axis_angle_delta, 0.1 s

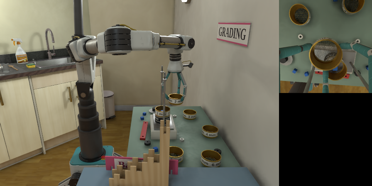R 558 -254 179, 5 1 -100, -46 -89 -4, 73, tips 0 -42 199, 38 22 199, -37 22 199. Base. Camera 355 -1303 569, 0 95 -33, 100 -1 -2

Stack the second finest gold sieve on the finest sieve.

position: -5.2 -2.8 0.3; rotation: -0.14 0.06 -0.99 3.0; gripper: 5.8; thumb: 0.0 1.9 -0.3; index: -2.6 -1.7 -0.6; middle: 2.6 -1.5 -0.6
base: 0.0 0.0 0.0
